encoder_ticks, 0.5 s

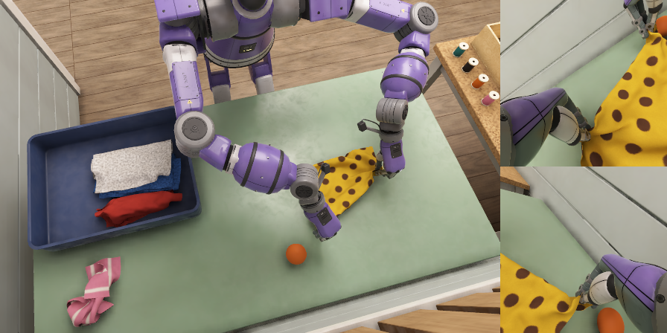R joints 111 10 -97 70 59 -51 48, 631 74 74, 0 0 -100, 91 42 0, 0, tips 11 46 124, 21 49 125, 2 50 127, -12 47 122. L joints 66 71 -54 115 42 -59 54, 502 315 47, 0 0 -100, -100 -8 0, 0, tips 13 -39 125, 20 -51 126, 3 -50 125, -13 -47 122. Torso joints 406. Base. Camera 766 -184 1040, -36 10 -93, 25 97 1
3305,2160,943,2844,2716,1463,2594,0,11,46,124,21,49,125,2,50,127,-12,47,122,2800,2861,1439,3353,2522,1381,2658,0,13,-39,125,20,-51,126,3,-50,125,-13,-47,122,406,0,0,2048

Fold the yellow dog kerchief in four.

3321,2135,963,2782,2749,1458,2544,0,18,73,112,19,32,117,5,40,121,-12,47,122,2814,2861,1446,3341,2545,1375,2637,0,18,-68,112,20,-33,118,4,-43,121,-13,-48,122,406,0,0,2048
